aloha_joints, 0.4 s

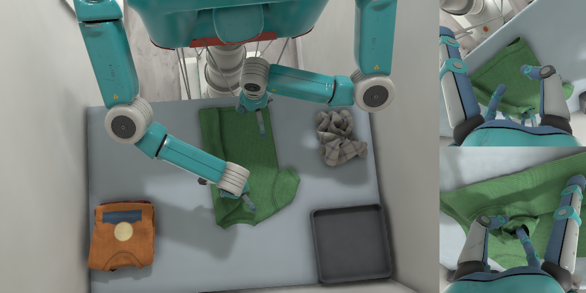R joints 56 11 -66 63 53 -76 -65, 476 -28 826, 7 5 -100, -58 82 0, 22, tips 0 -18 123, 93 0 111, 0 17 124, -92 0 112. L joints 49 19 -85 119 40 -100 26, 247 56 869, 17 6 -98, -18 98 3, 38, tips 0 26 123, 96 0 108, 0 -26 123, -96 0 108. Torso joints 553. Base. Camera 493 -74 1932, -13 1 -99, 10 99 0
[0.858, 0.339, -1.487, 2.075, 0.697, -1.752, 0.455, 0.30, 0.000, 0.026, 0.123, 0.096, 0.000, 0.108, 0.000, -0.026, 0.123, -0.096, 0.000, 0.108, 0.975, 0.183, -1.160, 1.095, 0.933, -1.326, -1.133, 0.17, 0.000, -0.018, 0.123, 0.093, 0.000, 0.111, 0.000, 0.017, 0.124, -0.092, 0.000, 0.112, 0.553, 0.000, 0.000, 0.000]

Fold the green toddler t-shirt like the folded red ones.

[0.858, 0.339, -1.487, 2.075, 0.697, -1.752, 0.455, 0.30, 0.000, 0.026, 0.123, 0.097, 0.000, 0.108, 0.000, -0.026, 0.123, -0.095, 0.000, 0.109, 0.972, 0.180, -1.161, 1.086, 0.930, -1.318, -1.138, 0.16, 0.000, -0.016, 0.123, 0.095, 0.000, 0.109, 0.000, 0.016, 0.123, -0.096, 0.000, 0.109, 0.553, 0.000, 0.000, 0.000]
